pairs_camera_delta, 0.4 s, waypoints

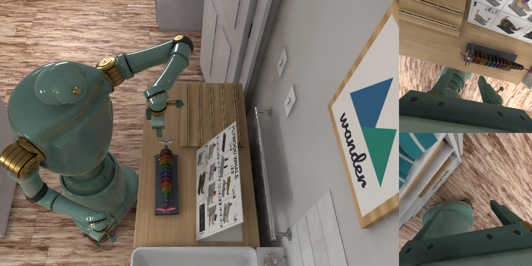R -434 470 1559, -5 53 84, -52 71 -48, 110. L -162 -21 1352, -5 53 84, 6 85 -53, 60. Base. Camera 2200, 5 -53 -85

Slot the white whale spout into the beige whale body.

R: position x=+0 y=+0 z=+0 | L: position x=-1 y=-1 z=-3 rotation rx=+0.1 ry=+0.0 rz=+0.2 | base forward=+0 left=+0 turn_left=+0.0
